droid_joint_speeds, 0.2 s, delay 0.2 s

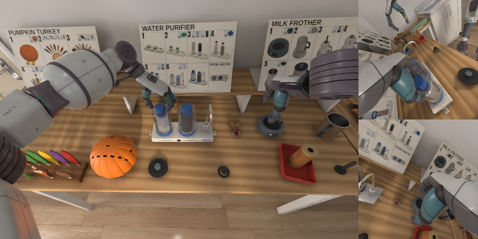R joints 151 72 -114 141 67 -92 97, 543 -300 311, 0 0 -100, 87 -50 0, 75, tips 21 11 153, 30 106 155, 5 106 154. L joints 122 31 -102 75 133 -74 -80, 770 61 217, 1 1 -100, 44 90 2, 56, tips 22 -20 153, 30 -96 155, 6 -96 155. Torso joints 451. Camera 272 104 741, 60 -15 -79, -30 -95 -4

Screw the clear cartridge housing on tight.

[-0.02, 0.00, -0.02, 0.00, -0.02, 0.01, 0.01, 0.37, 0.000, 0.000, 0.000, 0.000, 0.000, 0.000, 0.000, 0.000, 0.000, 0.38, 0.17, -0.52, 0.58, -0.65, 1.05, 1.84, 0.53, 0.000, 0.000, 0.000, 0.000, 0.000, 0.000, 0.000, 0.000, 0.000, 0.008]
